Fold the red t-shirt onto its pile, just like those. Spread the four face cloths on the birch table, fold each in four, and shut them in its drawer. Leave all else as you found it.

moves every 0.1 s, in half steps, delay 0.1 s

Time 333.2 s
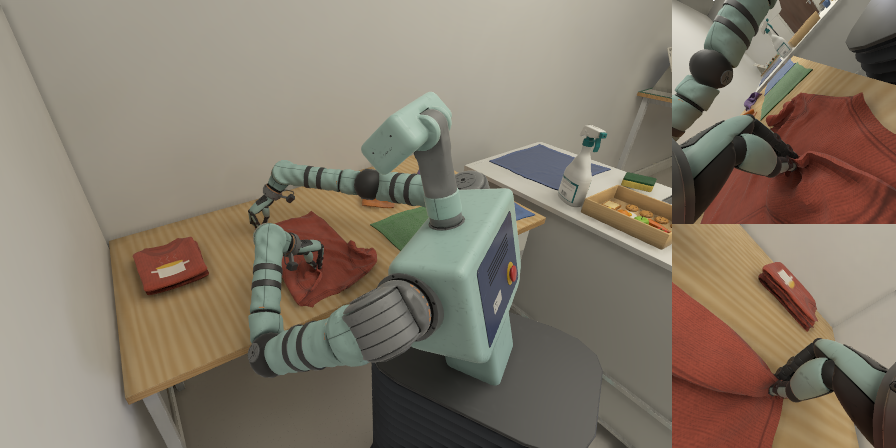C533 R430680520498600500406498466000t513532605i518543606m503543605e521635504 L480679465516598513425521437000t510466605i518461604m503457607e460670381

Rt500484500i499519500m501516501 Lt504518500i499481500m501483499
R507494496t500488500i499511499m500509500 L502494499t501513501i499487500m500490499
R507494496t500495500i500504499m500503500 Lt500505500i500495499m500498498
Rt500499500 Li500499500m500501500
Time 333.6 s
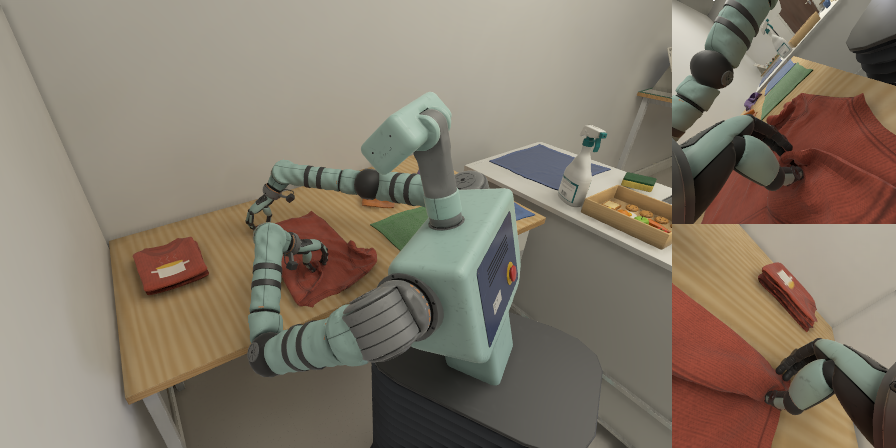C533 R430680519498600500406498466028t512519604i517560606m504560605e521635504 L480678465516598513425521437028t513481604i517441605m504439605e460669381

Ri500499500m500499500 Lt500499500
Rt500501500
hold
Rt500504500i500499500m500499500
R505492497t501507499i500497499m500498499 L502494499t500502500i500498500m500498500
R508476497498502501500t500504500i500498500m500499500 L502478499497500502500t500503500i500497500m500497500
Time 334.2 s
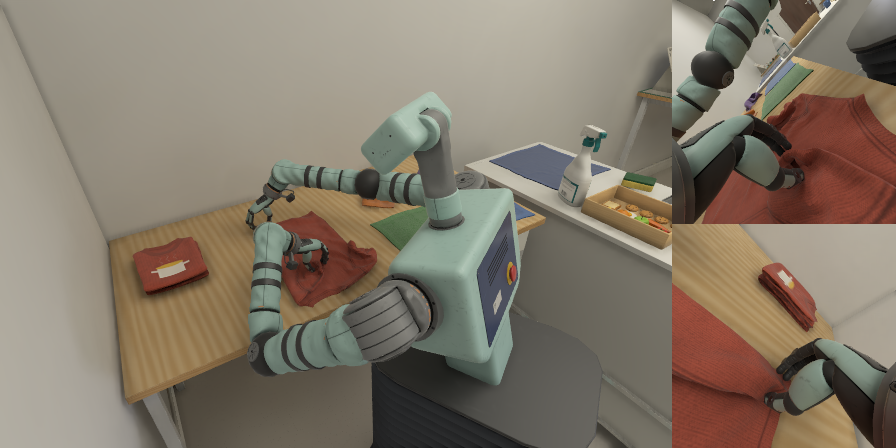C533 R430680520498600500406498466026t513520604i517560605m504559605e521635504 L480678465516598513425521437028t513481604i517440605m504440605e460669381

R509456499t500499500i500501500m500501500 L506458501496498505500
R514448503499502503500t500494501i500503501m500503501 L510452505495496508500
R519452504i500503500 L514454507494496509500
R533464514498500501500i500502500m500502500 L525464513494496506500
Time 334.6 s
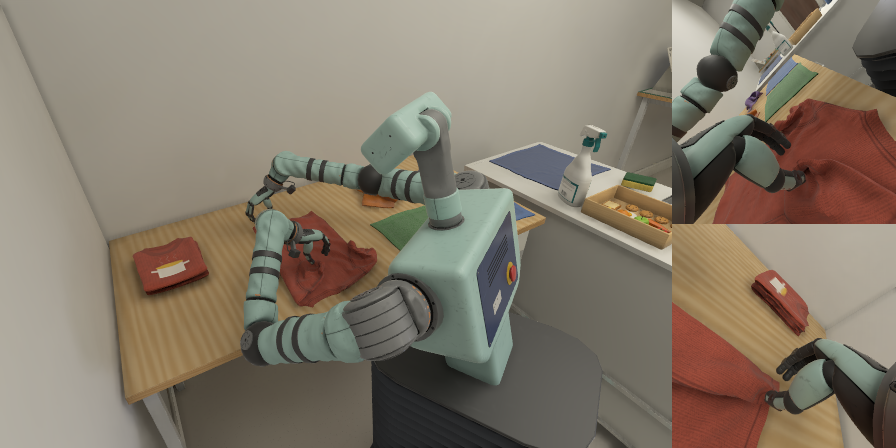C533 R432671520497600499405497468027t513520604i517560605m503560605e523633508 L482670466511599510425515435034t513484604i518438605m504438605e457664383

R547474525499500498500t500498500e536494534 L537474521496496505500
R562480534501500497500 L556482531494496506500e516486547
R575482539501500497500 L570484538494496506500e524488556
R582486542501500497500 L575488542496496505500
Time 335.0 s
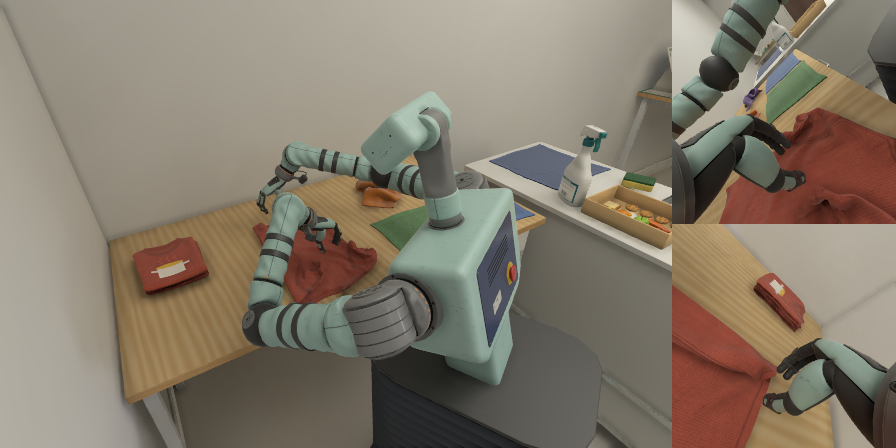C533 R443666527498600499405498468031t513517605i517561605m503561605e533632517 L491665472507600506427509433034t513484604i517437605m504437605e457658391

R580492543501500497500 L575492542498494504500
R573500539 L569498537498494504500e522476545
R562508534 L560506530497496502500e509464537
R554514529 L552514526497496502500e510468530
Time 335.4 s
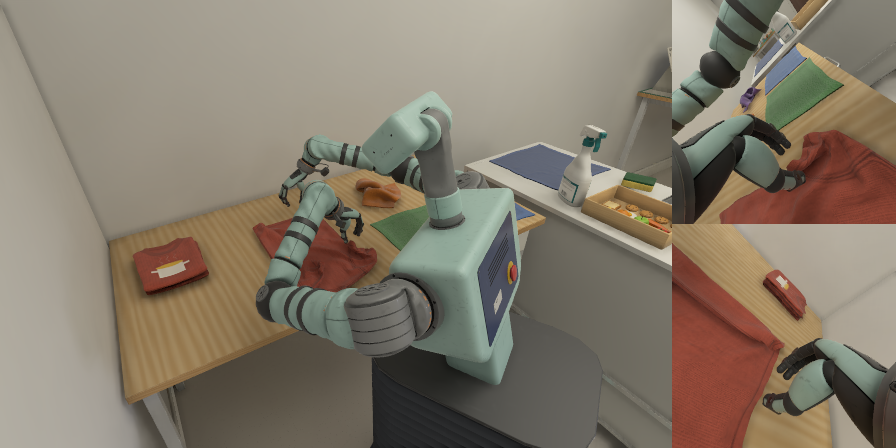C533 R460666536499600500405499468031t513517605i517561605m503561605e549634526 L507665481503600502429504430034t513484604i517437605m504437605e462653403

R551522527 L546520523498494504500e518486529
R544522524 L539520520499496503500
R536520519 L532520517498496501500
R521512510 L520510509
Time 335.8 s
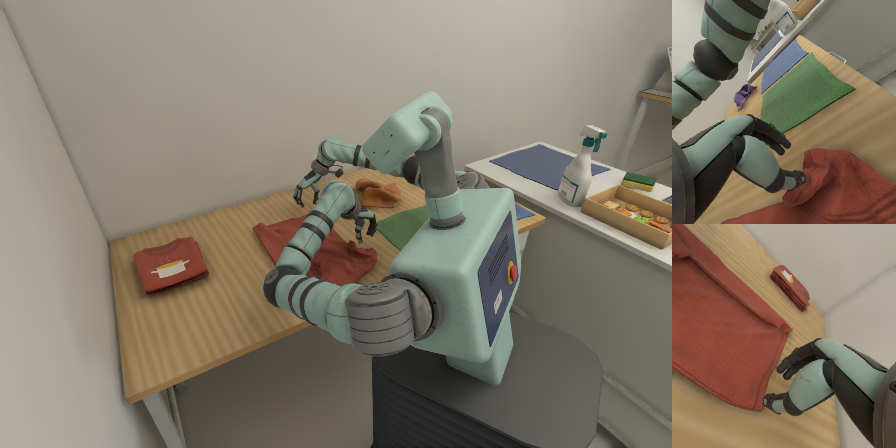C533 R470672542499600500405499468031t513517605i517561605m503561605e559636529 L516670487501600500432500427034t513484604i517437605m504437605e466649410

hold
hold
hold
hold
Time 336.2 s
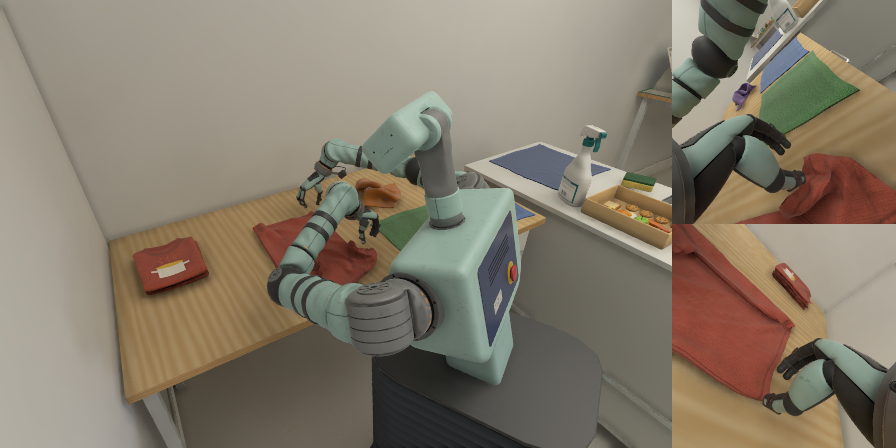C533 R472673543499600500405499468031t513517605i517561605m503561605e561637529 L518671487501600500432500427034t513484604i517437605m504437605e468650411

L501498497
R501496497
R498496497
hold
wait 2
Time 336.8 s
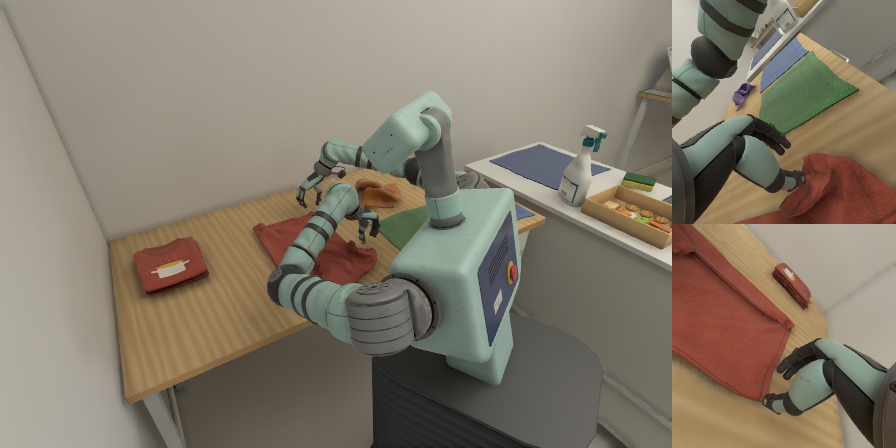C533 R471673543500600500405499468031t513517605i517561605m503561605e561637529 L518671487501600500432500427034t513484604i517437605m504437605e468650411

R502500496500498500500t500503500i500499500 L503502498501502502500t500498500m500501500
R503506493500496500500t500510498i500495499m500497499 L505508497501506502500t501490498i500505499m500503499
R503512493502496499500t500504500i500499500m500499500 L507514496500508500500t500497500i500502500m500503500
R503514493502494499500t501510498i500494499m500496499 L508518495500510500500t500493499i500504500m500503500
R503514493t500496501i500501501m500500501 L506518494501510502500t501485496i500510498m500506498
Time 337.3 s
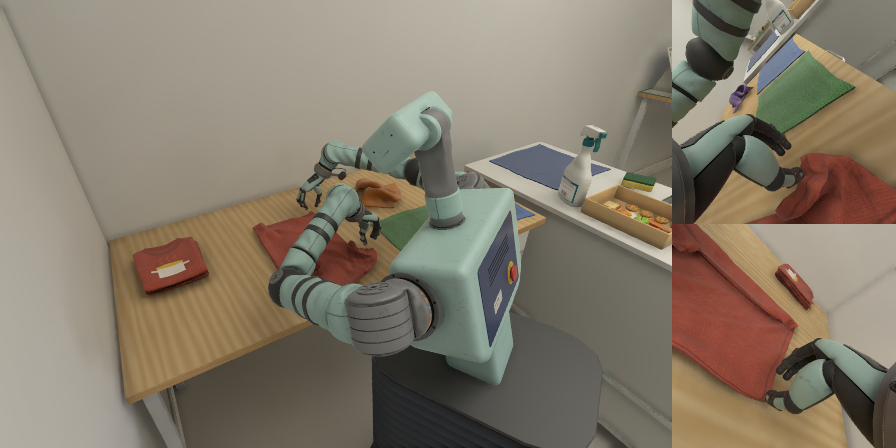C533 R471675543500600500406500465023t513523604i517558605m504560605e561638529 L519673487500600500429500429026t513478604i517440605m504440605e469651411

R503514493500498500500 L506520494501508502500t500502500i500500501m499500500
R501514494 L504520495500508500500m500499500
R502514496 L502518496500506500500t499510502i500495501m500497501
R502512496 L501514497500504500500i500498500
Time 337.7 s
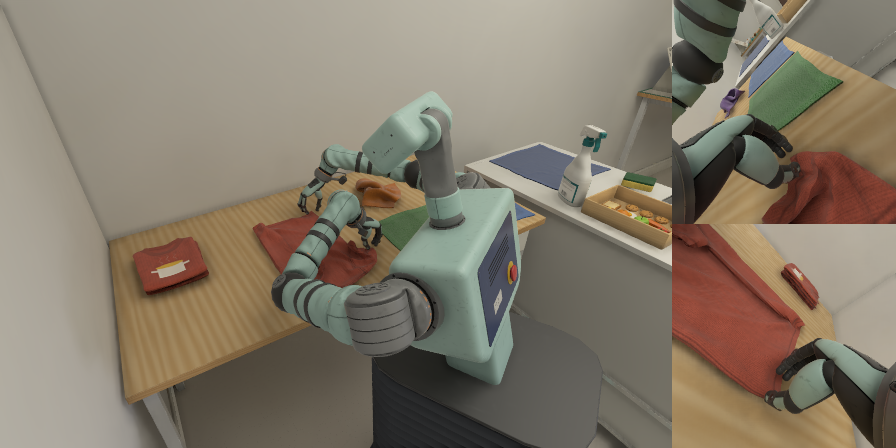C533 R472679542500600500407500463026t513521605i517559605m503560605e561640528 L520679487499600500425500434021t513476603i518443605m503442605e470654410

R501510497t500499500 L501512497500504500500
hold
hold
hold
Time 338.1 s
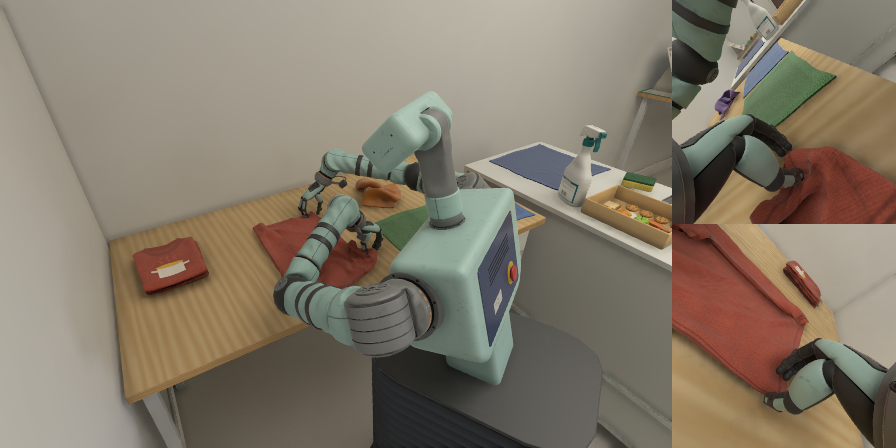C533 R472682542500600500407500463027t513519605i517559606m503560606e561642528 L520682487500600500423500436027t513480604i518441605m504440605e471656410

R502496496 L501498497
R502498496 L501500497
R501500497 L501502497
R501500497
R501500497 L501500497
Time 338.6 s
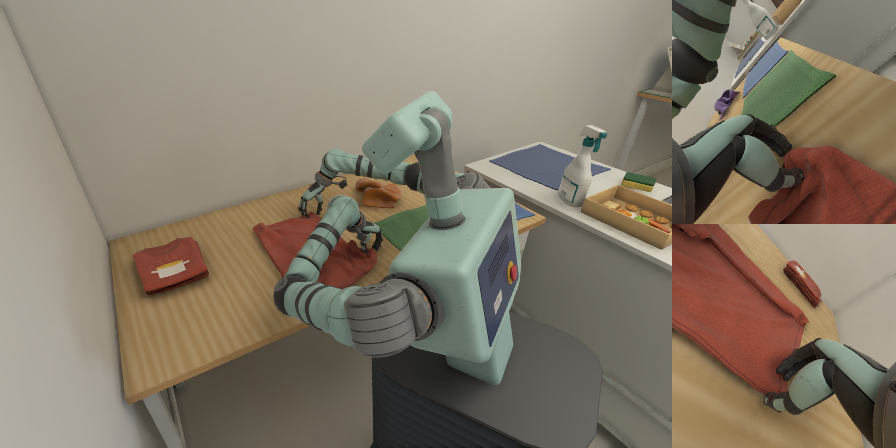C533 R472682542500600500407500463027t513519605i517559606m503560606e561642528 L520682487499600500423499436027t513481604i518441605m504440605e471656410

R501500497 L501502497
hold
hold
R501500497t500503500i500497500m500498500 Lt500499500i500502500m500502500
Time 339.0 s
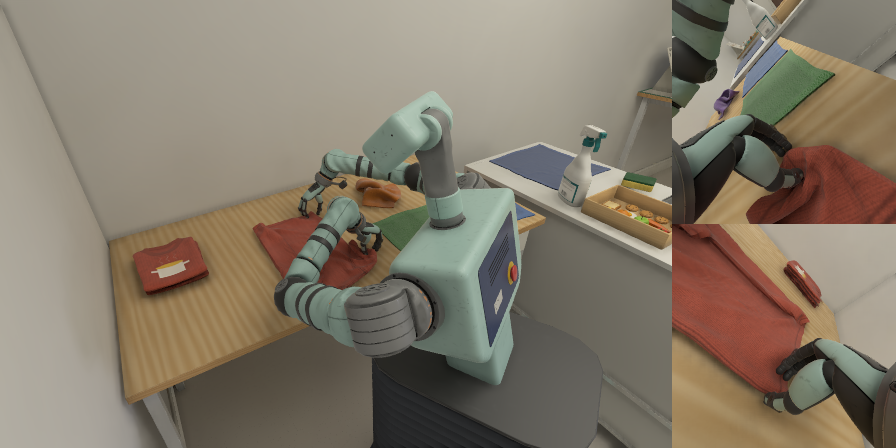C533 R472683542500600500407500463027t513519605i517559605m503560605e561642528 L520683486499600500423499436028t512481604i518441605m504440605e471656410

R500500496t500506500i500494500m500495500 L500500496t500496500i500505500m500505500
R498500497 Li500505500
R497502495t500505500i500494500m500495500 L497500495i500505500m500505500
R497502495t500505500i500494500m500495500 L495500496t501496500i500505500m500505500
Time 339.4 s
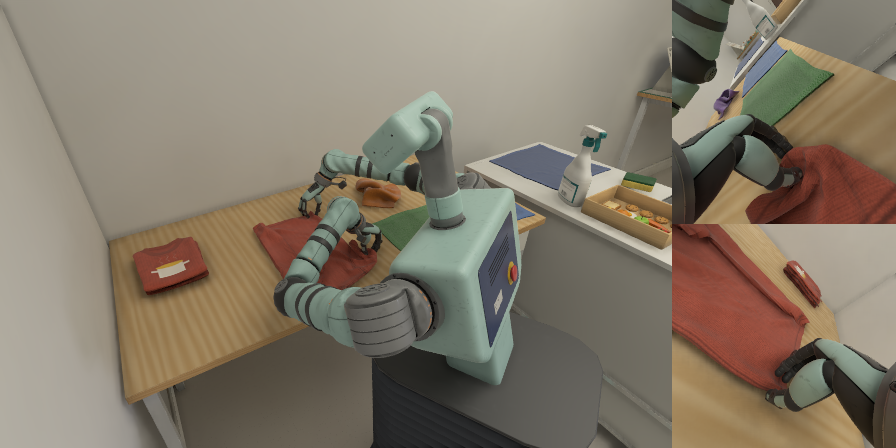C533 R471683542500600500407500463018t513524605i517554606m504555605e561642528 L520683486499600500423499436021t512478604i518445605m504445605e471656409

R498500497t500505500i500494500m500495500 L495502496i500505500
R498502497t500505500i500494500m500495500 L497502495t500497500i500506500m500505500
R497502495t500505500i500493500m500495500 L497500495t500497500i500506499m500505500
R498502497t500505500i500493500m500495500 L495500496t500497501i500506500m500505500
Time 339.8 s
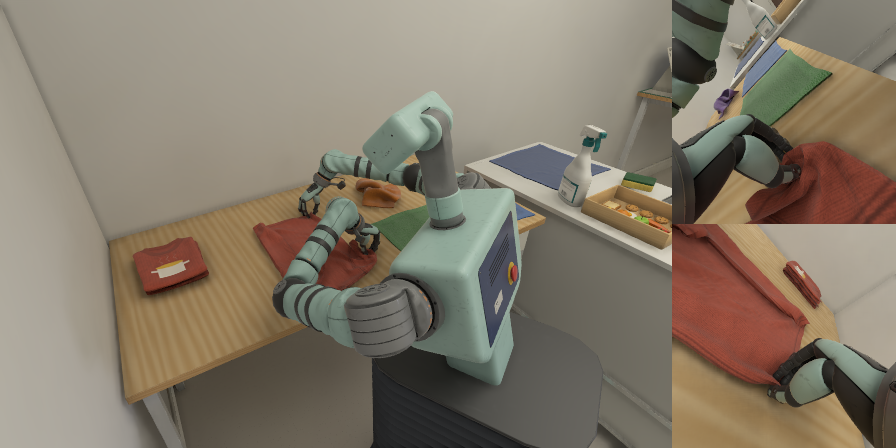C533 R470683541500600500407500463007t513529605i517548606m504549605e560642528 L519683485499600500423499436011t512474604i518451606m504450605e470657409

R499502498t500505500i500493499m500495500 Lt500497501i500505500m500505500
Rt500507500i500492498m500495500 Lt500497500i500505500m500505500
Rt500506499m500495500 L501502497t500495500i500506499m500505500
Rt500504499i500497499m500495500 Lt500494500i500506499m500505500
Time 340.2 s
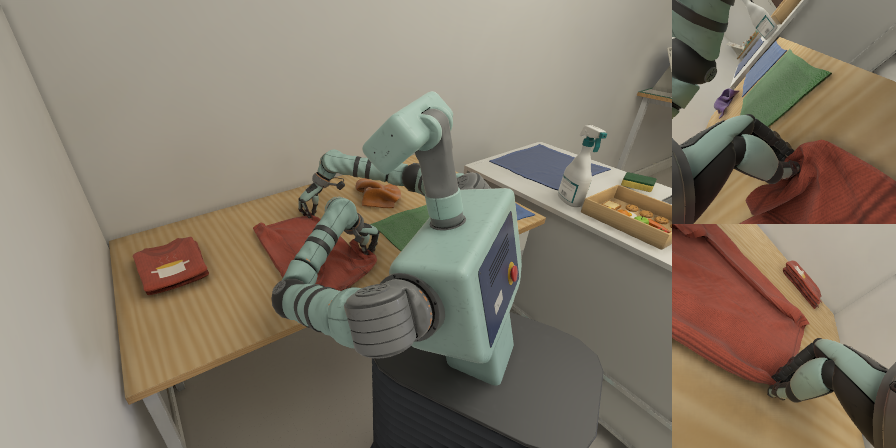C533 R470683541500600500407500463001t513530606i518543606m503545606e559642527 L518683485499600500423499436003t513471605i518457606m504456605e470656408

Rt501513497i499494498m500497499 Lm500505500
R502504499t502526490i498485494m500494496 L500500500t501493498i500504498m500502499
Rt504538481i497477488m501491494 Lt502480492i498513494m501507496
Rt505541477i497474485m501488493 Lt504468484i497521489m501511493
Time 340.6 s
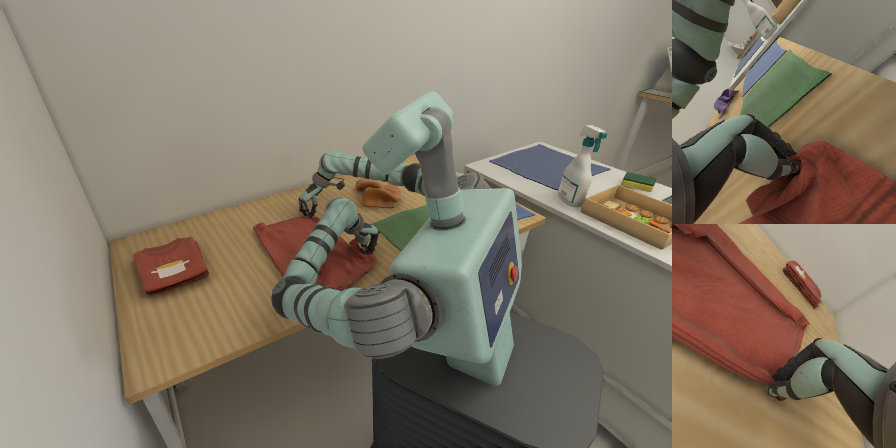C533 R470683541500600500407500463000t513531606i518543606m503544605e559642527 L518683485499600500423499436000t512470605i518458605m503459606e470656409

Lt505465480i496524486m501512492
Lm500512493
hold
R501498497 L499490498
R501492497 L498476497
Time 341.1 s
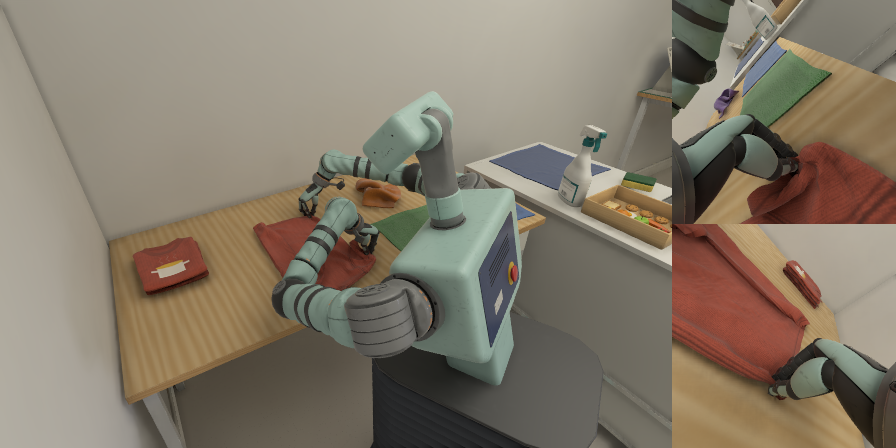C533 R470683541500600500407500463000t513531606i518543606m505544605e559642527 L518683485499600500423499436000t512469605i518459605m504460605e470656408

R498484497 L495462496502498499500
R497478495 L494454494502496499500
R496476493 L491452494
R495476492 L490450492500498500500
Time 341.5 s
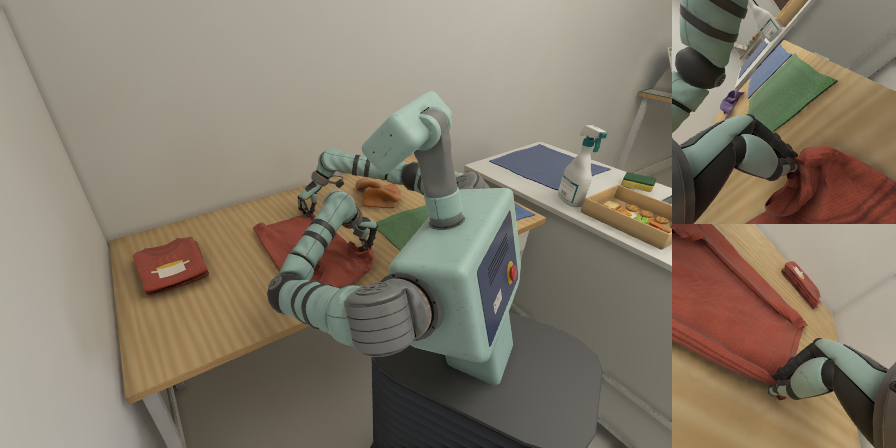C533 R469680541500600500407500463000t513531606i518543606m505544606e559641528 L517676485500600500424500435000t512469605i518459605m504460605e467653409

R493478493 L485452491502496499500
R493478493 L481452489
R489480490 L477456484502498496500
R486480490 L472458482502496496500
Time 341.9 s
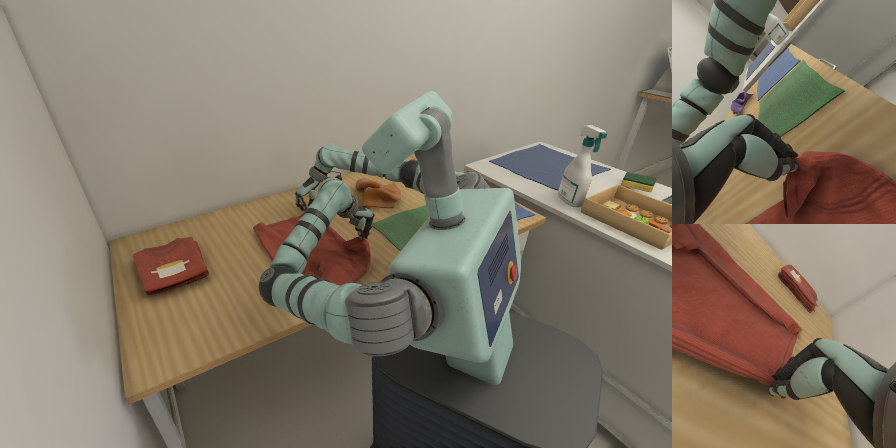C533 R467676540500600500407500463000t513531606i518543606m505544606e557639528 L514666483500600501425501434000t512469605i518459605m504460605e463646408

R486482490 L471462481502498496500
R488484489 L472466482504498495500
R489488490 L475472483504498495500
R490490492 L476476485502498496500
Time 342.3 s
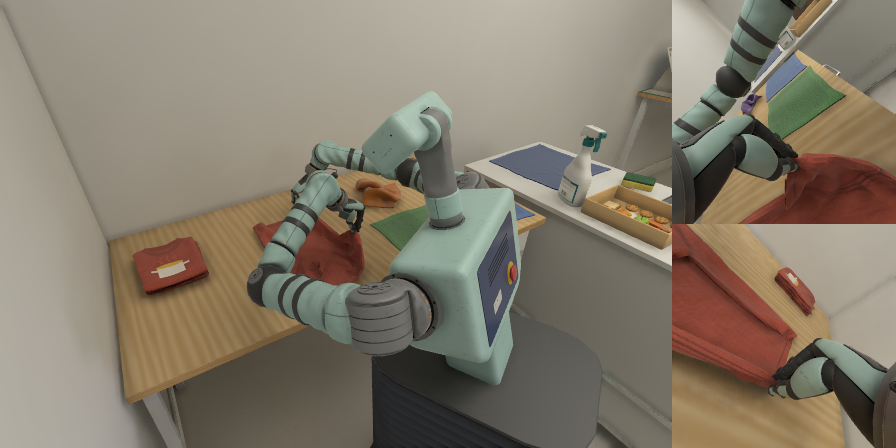C533 R464673538500600500407500463000t513531606i518543606m505544606e554638527 L507658480504600504427505432000t512469605i518459605m504460605e458643404

R494492494 L485484488
R500494496
hold
hold
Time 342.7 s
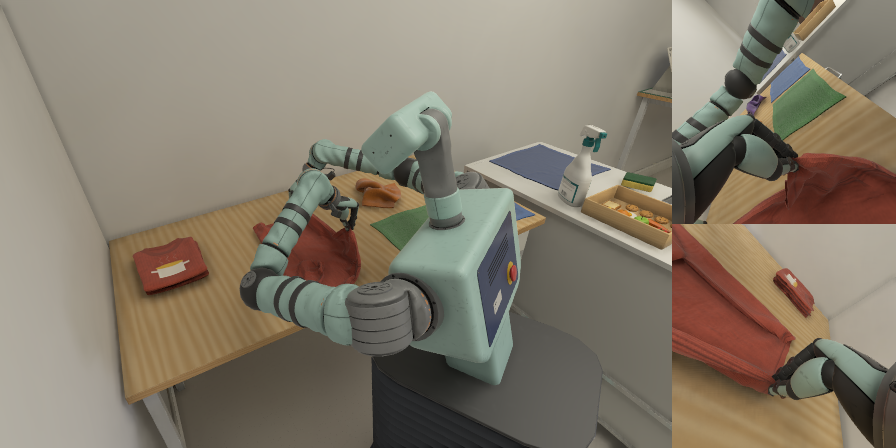C533 R463672537500600500407500463000t513531606i518543606m505544606e552637527 L504655478505600505428507431000t512469605i518459605m504460605e456642402

L501498497
R501496497
hold
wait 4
R497496495 L486490490503500498500e498512489
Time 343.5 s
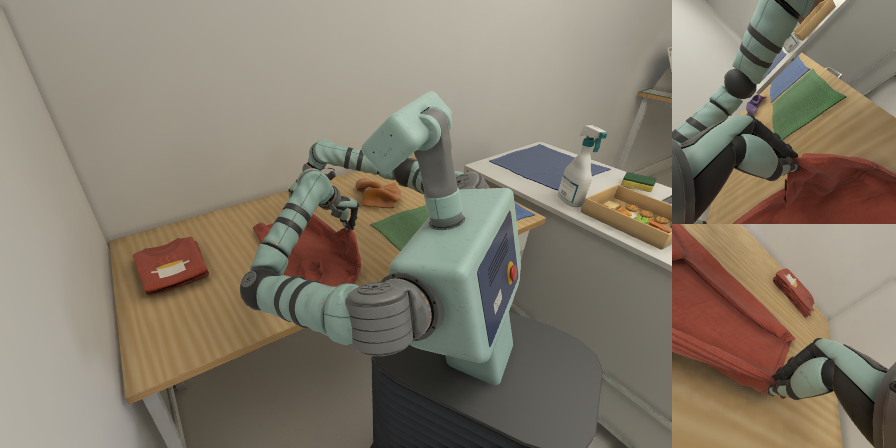C533 R463672537500600500407500463000t513531606i518543606m505544606e552637527 L504655478505600505428507431000t512469605i518459605m504460605e456642402

R491494494502502499500 L471486481505500497500
R487494491 L462486474505500497500
R486496490501504497500 L458488472504500495500
R486496490502504496500 L455492472506500494500
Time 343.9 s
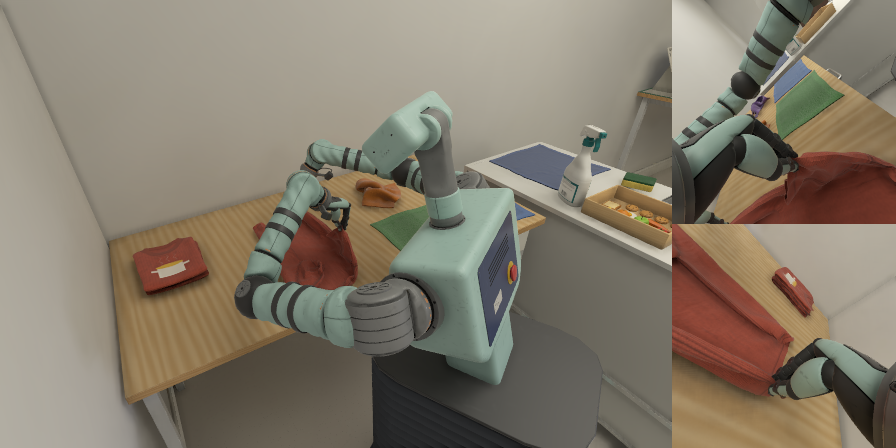C533 R460671537501600500407501464000t513531606i518543606m505544606e551637526 L497652474508599508428511432000t512469605i518460605m504460605e454644397

R486496490502504496500 L454494470507500493500
R485498488502504496500i497475486 L454500470507500493500
R484500486502502496500 L452510469509502492500
R484504489503502493500 L450524470510502489500
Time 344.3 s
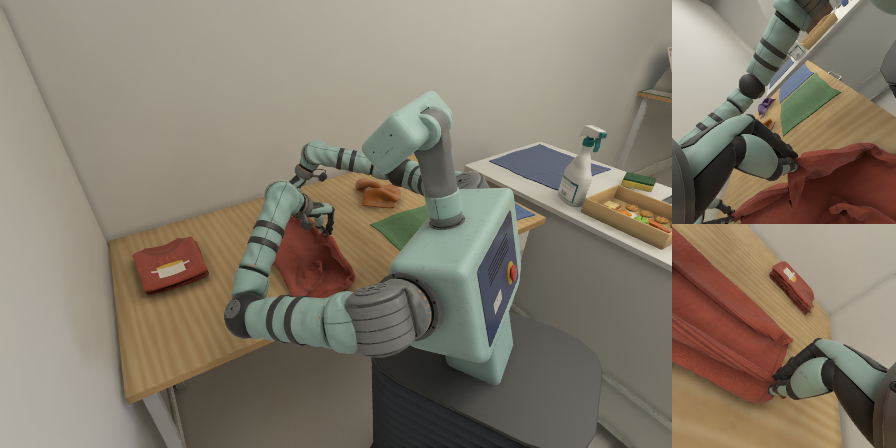C533 R457672535504600502406505467000t513531606i518543606m505544606e547635524 L487652469514598514429519433000t512469605i518460605m504460605e450648388

R484508489503504493500 L451536472510500489500
R486510490503504493500 L457544473508498490500e512552459
R489512490501504494500 L462546474507500493500e516550466
R492510491502504496500 L466544477507500493500
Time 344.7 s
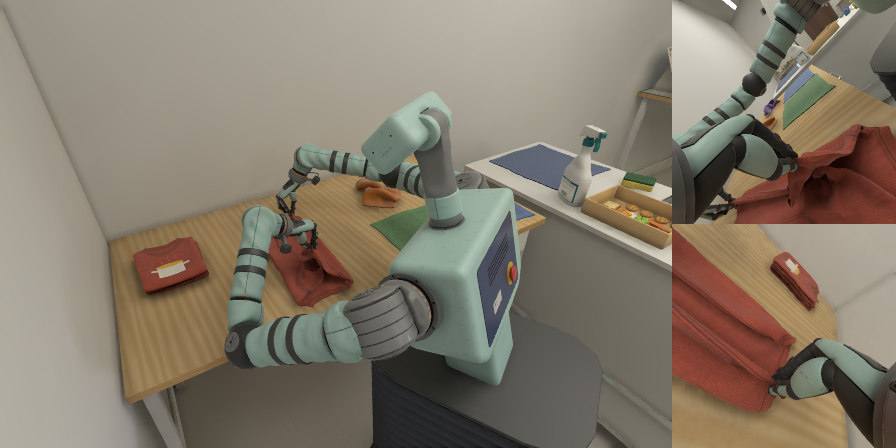C533 R453675533510599503405510470000t513531606i518543606m505544606e541635522 L477662463522595521431530434000t512468605i518460605m504460605e451658377

R493510493502504496500 L468542480506500494500
R495512492 L475540483504500495500
R496512493502502499500 L479538485502500496500
R498510497501502497500 L482534488503500498500
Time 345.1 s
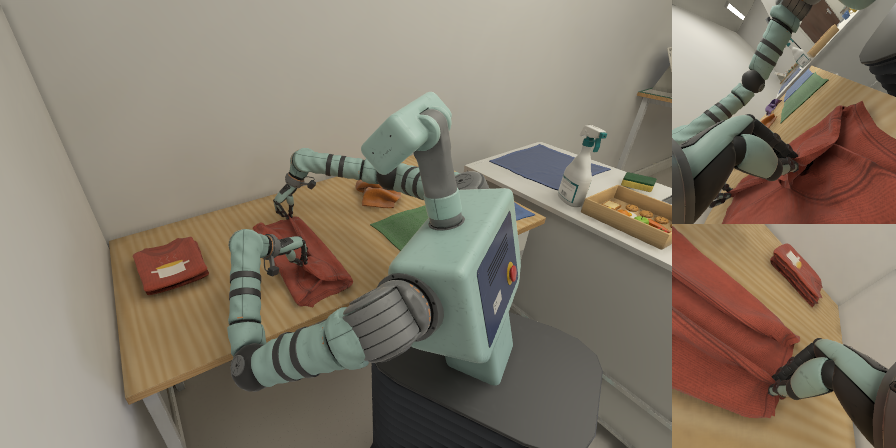C533 R451678532512599504405513472000t513531606i518543606m505544606e538636520 L470671459526593525432536436000t512468605i518460605m504460605e454666370

R498506497501502497500 L487528491
R501502497 L494514494
L500502496500500500500
L502498499
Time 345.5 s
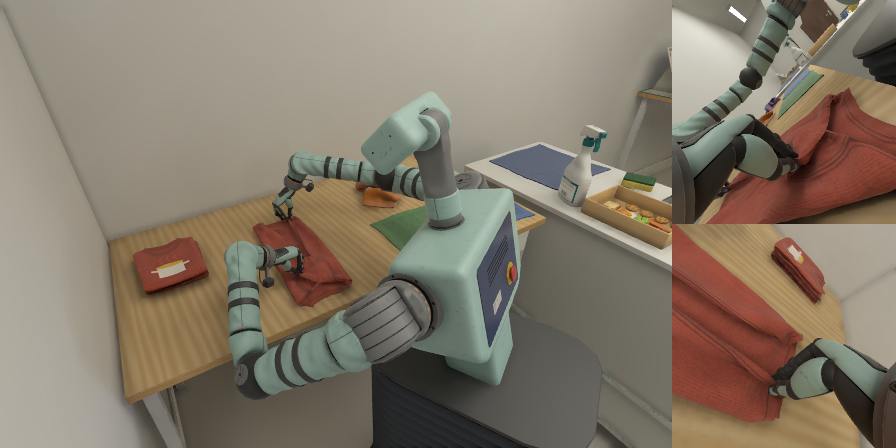C533 R451680532514599504405514473000t513531606i518543606m505544606e537636519 L468677458527593526432537437000t512468605i518460605m504460605e456669368

hold
hold
R501496497t505539478m500488493 L501498497t505466481
R500496496t503529486i498484492m499494496 L501500497t504475488i498514492m500504496
Rt501507495i500501498m500505498 L499500498t502495497i499497499m499492500
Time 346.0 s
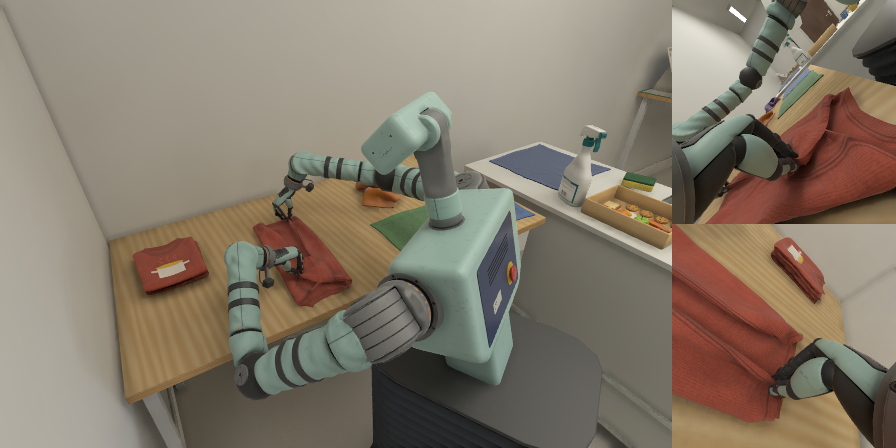C533 R451680532514599504405514473000t512531606i518543606m502544605e537636519 L468677458527593526432537437000t512468605i518460605m504460605e456669368

R502494496t501491499i500513501m501512500 L499500498t501509500i500485501m499483501
R501494497t500488499i499514499m501513500 L501498497t501512500i500483501m500486500
Rt500486500i499515499m501511501 Lt501514501i500483500m500487500
Rt500493500i500507499m501505500 Lt500507501i500493500m500494500
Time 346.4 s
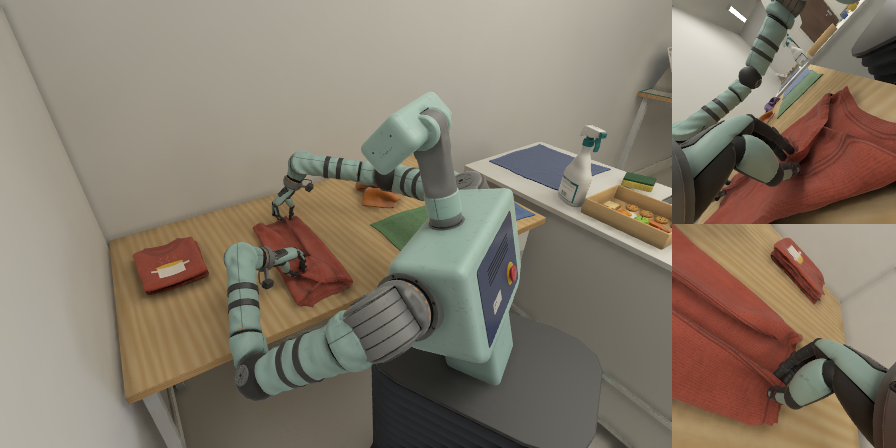C533 R450679532514599504405514473017t513525605i518554606m503556605e536636518 L467677457527593526432537437017t513475604i518446606m503446605e456669367

Rt500498500i500502500m500501500 Lt500502500m500497500
Rm500499500 Li500502500
Rt500501500 Lm500501500
R502496496t500498500i500502500m500503500 L501496497t500502500i500498500m500498500
R496494493499500503500t500496500i500504500m500505500 L490492492496496505500t500505500i500495500m500496500
R488492489497502507500i500504500 L481488486489492509500
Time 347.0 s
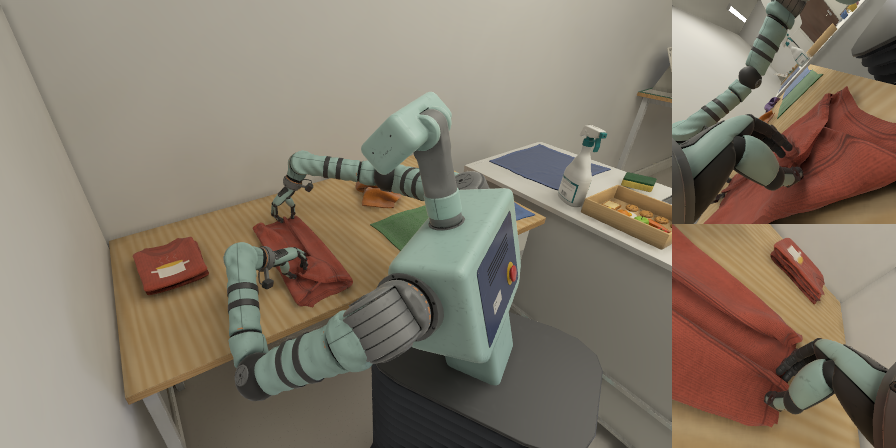C533 R450679531514599504405514473025t513520604i518558605m503558605e536636518 L467677457527593526432537437025t513479604i518442605m503442605e456669367

R487488487498502508500t500497500 L479484485489488509500
R490486488498500508500 L480478487493484507500
R493478490500502507500 L479474490493478507500
R496472491499506506500 L478472492492474505500
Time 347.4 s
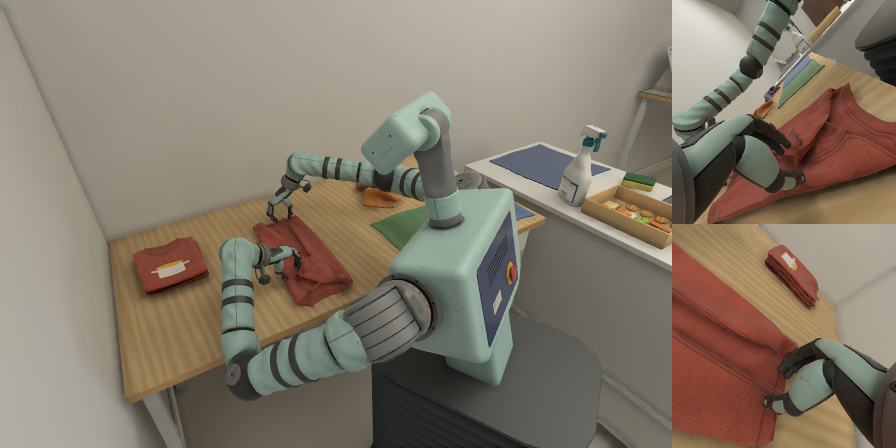C533 R447678529508600502404509474033t512517604i518562605m503563605e536636518 L462674455519596522437529428034t512484604i518437605m503438605e453665364

R501464490499510506500 L478470495493470504500
R501460490499512506500 L477468498493466504500
R502462489498512504500 L477468501493464504500e491482497
R504468488498512504500 L477472501495464503500
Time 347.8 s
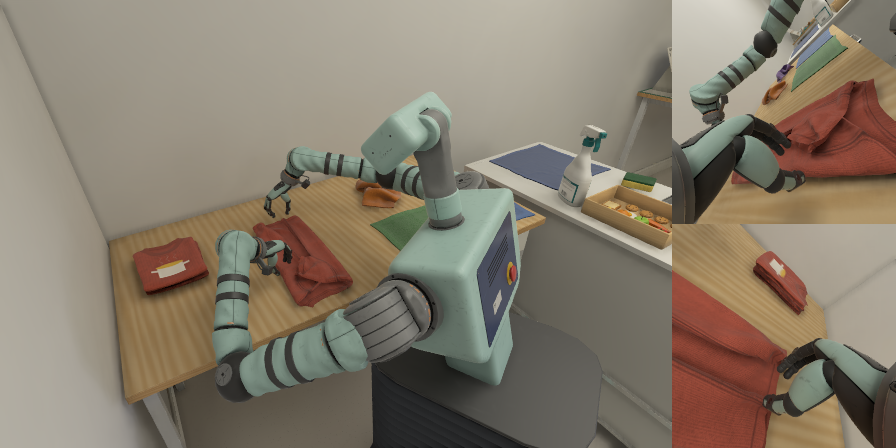C533 R446671527504600501402504480033t512516604i518562605m503563605e538634520 L456668454510598519454522414034t512484604i518437605m503438605e449660361

R505474485500512504500 L476476499495464503500
R505478482500512504500 L473480498494462502500
R508478478499512506500 L473482498496462500500
R510478475499512506500 L474482500496464500500
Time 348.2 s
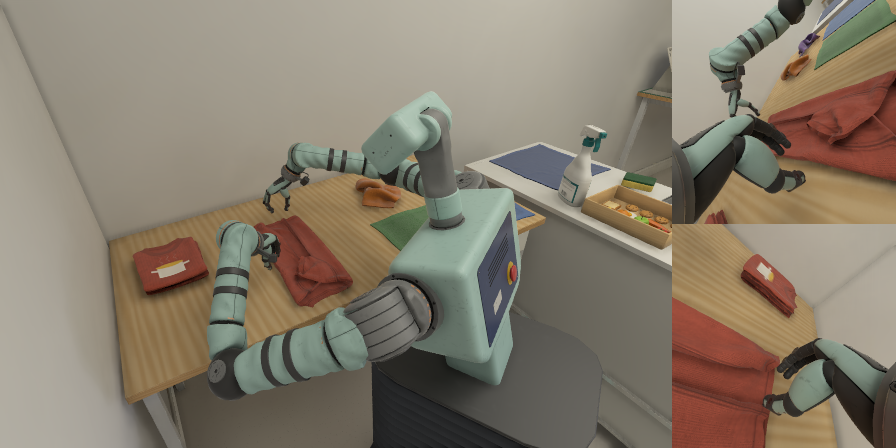C533 R446665524501600500401501490033t512516604i518562605m503563605e541632522 L450664454503599516480517403034t513484604i518437605m503438605e447656359

R513480472499512506500 L472484501496464500500
R515482469499512506500 L472486501496464500500
R516482466500512504500 L475486502496464500500e496488512
R516484466499510503500 L475486502496464500500
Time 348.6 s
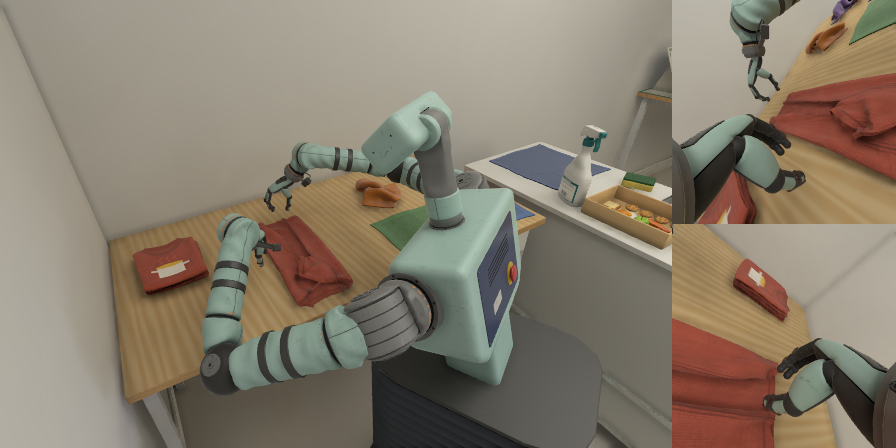C533 R448662518497600500400497499033t512516604i518562605m503563605e545632524 L443661454500599513508513401034t513484604i518437605m503438605e445651359

R518486465499510503500 L475488502496466500500
R518488462499512503500e509490506 L475490502498466501500
R519490464499512503500 L476492504498468501500
R519490464499510503500 L479492504497470499500
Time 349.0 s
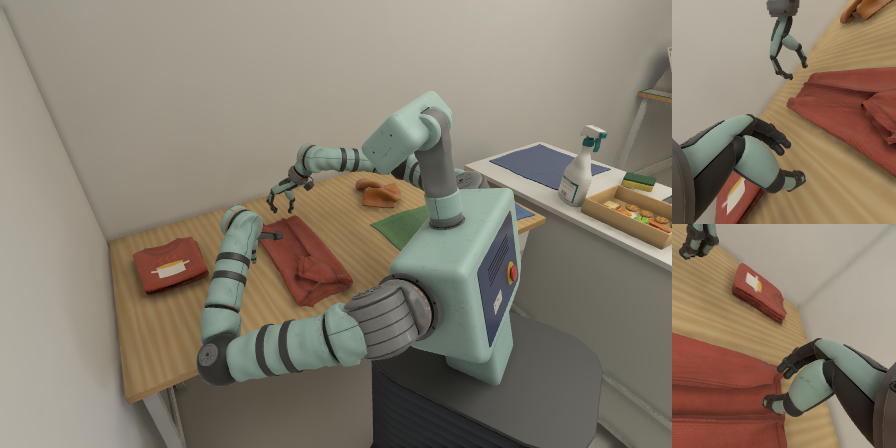C533 R452659511494600501401494508033t512516604i518562605m503563605e549629526 L437659455497599510535510407034t513484604i518437605m503438605e444648361

R520492465499508503500 L481492503500472500500
R520494468501508502500 L482496502500476500500
R517496470501508502500 L485496503500480500500
R514496474499506503500 L489496502500482500500
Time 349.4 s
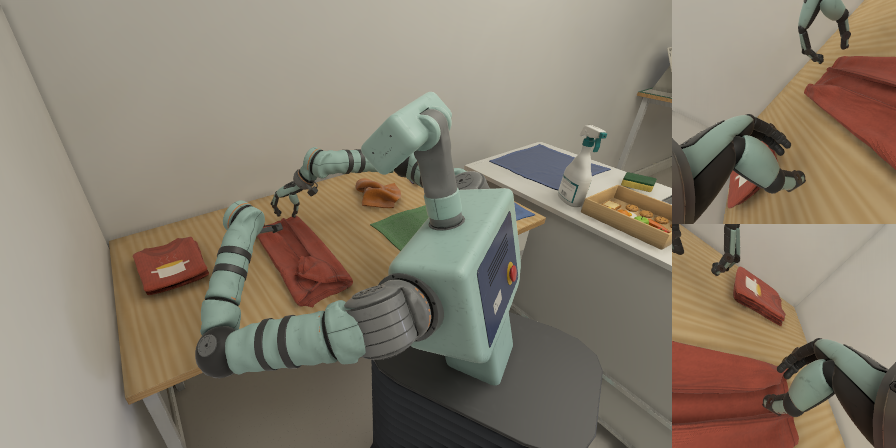C533 R456658503492600501402492516033t512516604i518562605m503563605e550628527 L432658456495600508554509416034t513484604i518437605m503438605e443645364

R509496485 L494496502498488501500
hold
hold
hold
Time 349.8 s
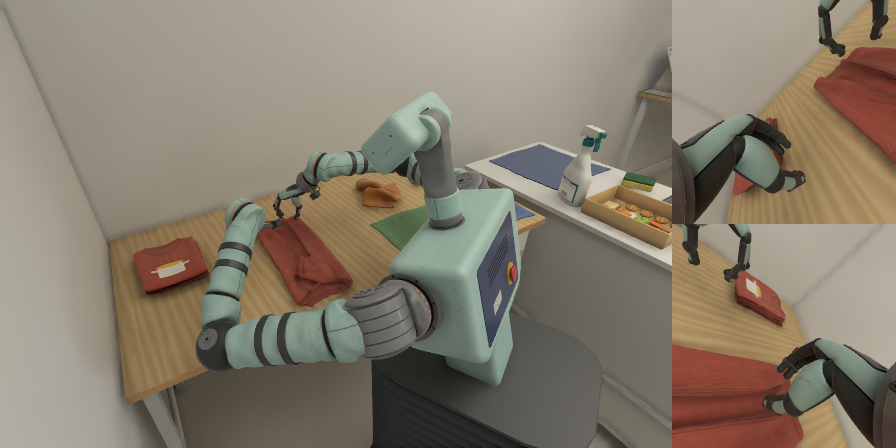C533 R458658500491600501402491518033t512516604i518562605m503563605e551628527 L430658456495600507561509421034t513484604i518437605m503438605e443644366

B501502496
B504509486
L501498497 B508519472
R497498495 B513528458
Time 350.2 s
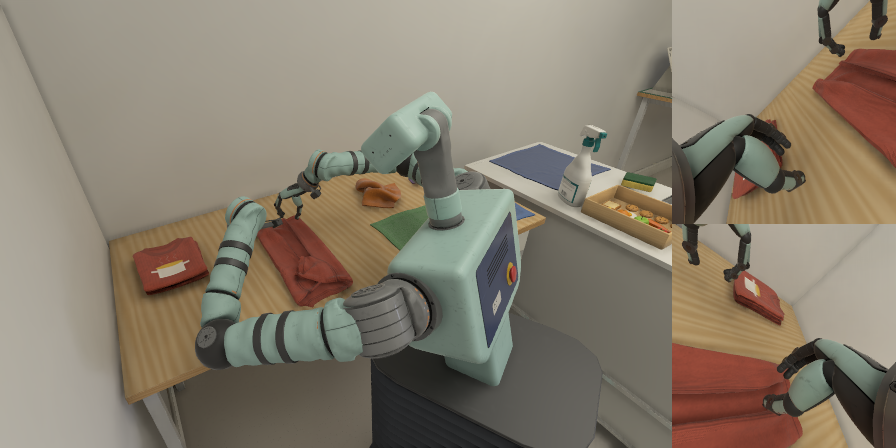C533 R459658502491600501402491520033t512516604i518562605m503563605e552628527 L431658458494600507559509420034t513484604i518437605m503438605e441644367

L495500493502500499500 B517535446
B520540438
B522544433
B522545430
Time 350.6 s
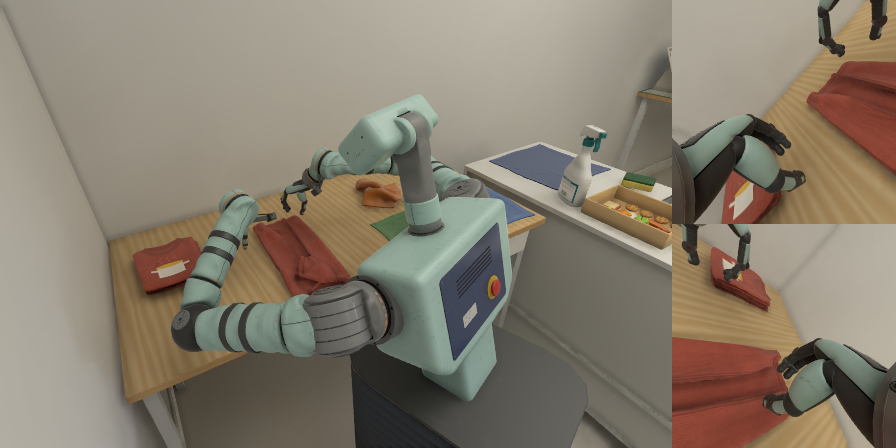C533 R462658510491600503407491535033t512516604i518562605m503563605e559628520 L428658471496600508546509412034t513484604i518437605m503438605e425645380

B522543432
B520540437
L503496500 B517535446
B513528457
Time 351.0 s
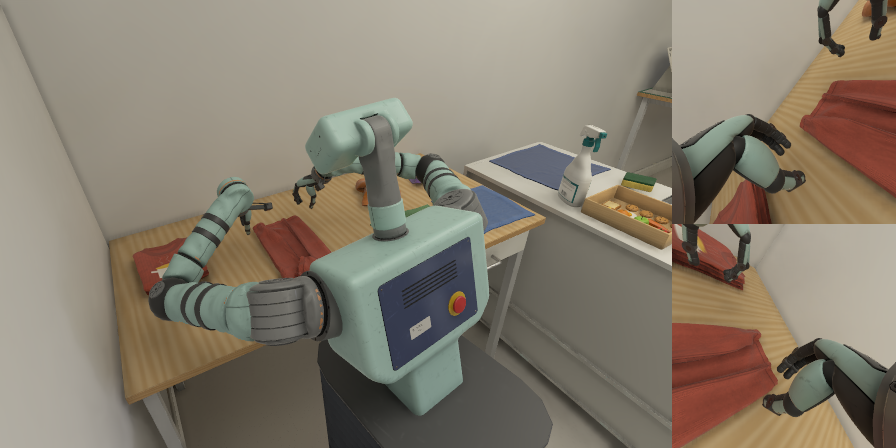C533 R470658519492600505416491554033t512516604i518562605m503563605e567628510 L428658489498600509527509404034t513484604i518437605m503438605e406645401

B509520470
B505510484
hold
hold
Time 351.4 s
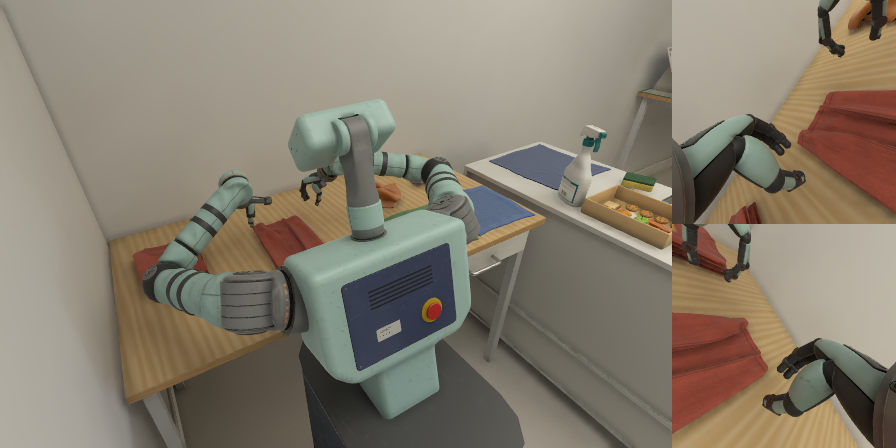C533 R474658523493600505422491562033t512516604i518562605m503563605e570628504 L429658497499600509517509402034t513484604i518437605m503438605e399644412

hold
hold
hold
hold
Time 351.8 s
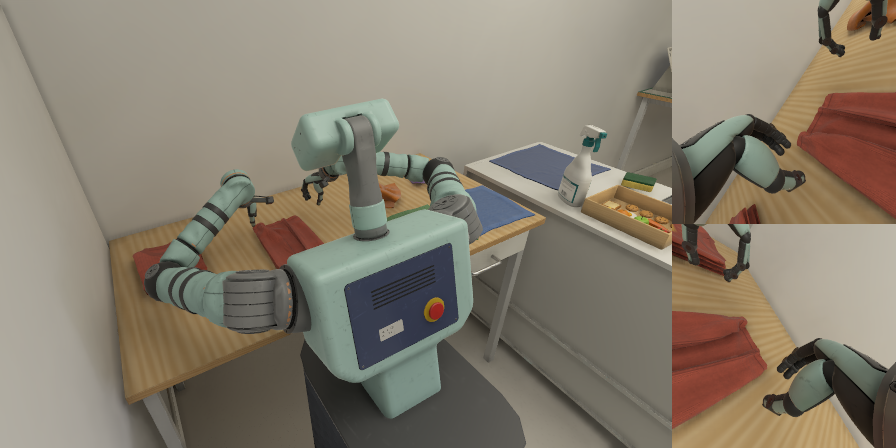C533 R475658524493600505422491562033t512516604i518562605m503563605e570628504 L430658498498600509517509402034t513484604i518437605m503438605e399645412

hold
R500498500t500501500 L502496501t500499500i500501500
R487500507i500499500m500499500 L499500513
R474504513498498499500 L495504529
